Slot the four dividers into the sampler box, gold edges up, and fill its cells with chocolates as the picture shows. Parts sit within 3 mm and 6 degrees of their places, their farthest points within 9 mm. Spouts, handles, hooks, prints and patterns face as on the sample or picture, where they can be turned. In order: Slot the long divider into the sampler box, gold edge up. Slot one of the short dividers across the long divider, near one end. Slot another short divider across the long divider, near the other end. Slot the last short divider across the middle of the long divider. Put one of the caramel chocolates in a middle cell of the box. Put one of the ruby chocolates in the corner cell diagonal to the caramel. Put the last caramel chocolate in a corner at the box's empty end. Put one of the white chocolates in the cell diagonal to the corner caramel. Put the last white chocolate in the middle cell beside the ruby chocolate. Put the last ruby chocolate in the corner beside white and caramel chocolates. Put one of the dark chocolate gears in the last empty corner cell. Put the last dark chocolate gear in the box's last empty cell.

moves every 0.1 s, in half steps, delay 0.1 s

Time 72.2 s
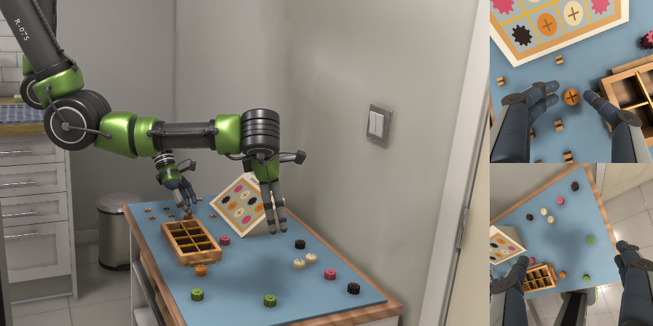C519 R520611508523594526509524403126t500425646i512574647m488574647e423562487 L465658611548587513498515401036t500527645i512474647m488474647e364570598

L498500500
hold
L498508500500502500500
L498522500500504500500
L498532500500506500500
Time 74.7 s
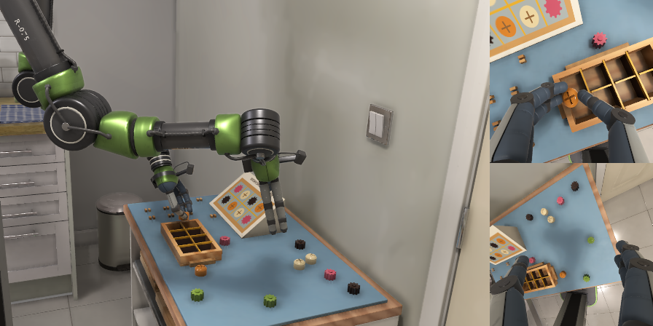C519 R520611508523594526509524403126t500425646i512574647m488574647e423562487 L464653587545589506495510401018t500518645i512486645m488480646e359570601

L491508430512498494500t500498500i500499501m500504499
L495508450512498496500t500495499i500502500m500506498
L497504472508498496500i500503499
hold
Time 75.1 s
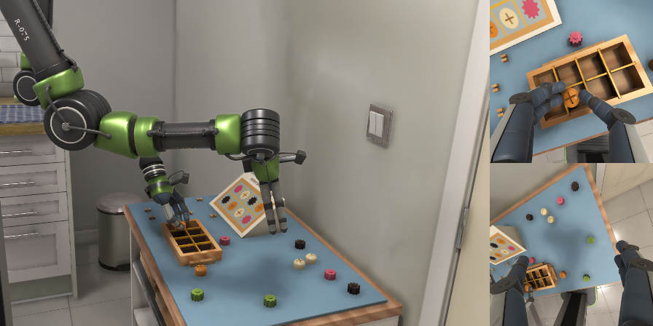C519 R520611508523594526509524403126t500425646i512574647m488574647e423562487 L463654575547587513497516401019t500519645i512484646m488481646e360570605

Lt500497499i500501500m500505499
Lt500499500i500499501m500504499
Li500498501m500503499
Li500498501
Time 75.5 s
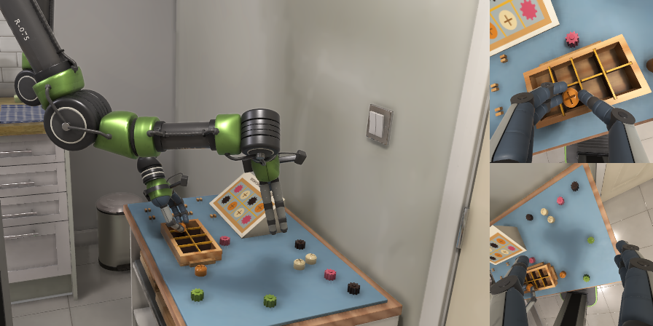C519 R520611508523594526509524403126t500425646i512574647m488574647e423562487 L463655573548587515497518402018t500518645i512485646m488480647e360570605

L496502500t500499500i500498501m500502500
L496508502
L496514502t500499500
L496514502i500499500
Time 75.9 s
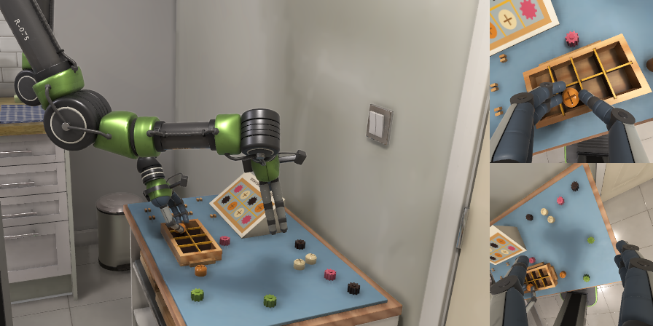C519 R520611508523594526509524403126t500425646i512574647m488574647e423562487 L463655573548587515497518402020t500519646i512483647m488480647e360570605

L496512502
L498506500t500499500
Lm500501500
Lt500499500m500499500
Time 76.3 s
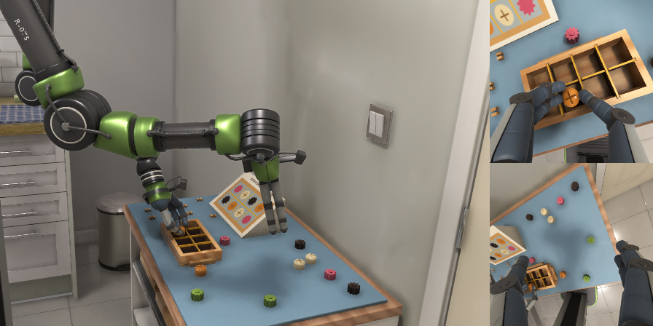C519 R520611508523594526509524403126t500425646i512574647m488574647e423562487 L463657573548587515497518402021t500520646i512482647m488480647e361570605

Lt500501500i500499500m500498500
Lt500503500i500497500m500497500
Lt500505500i500496500m500496500
Lt500505500i500494500
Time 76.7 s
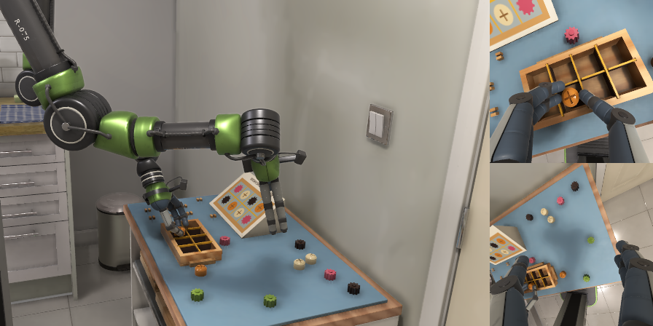C519 R520611508523594526509524403126t500425646i512574647m488574647e423562487 L463657573548587515497518402024t500521646i512481647m488478647e361570605

Li500496500m500499500
Lm500500499
hold
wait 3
Rt500508500i500492500m500492500 L498486502498500506500t500493499i500505500m500504500
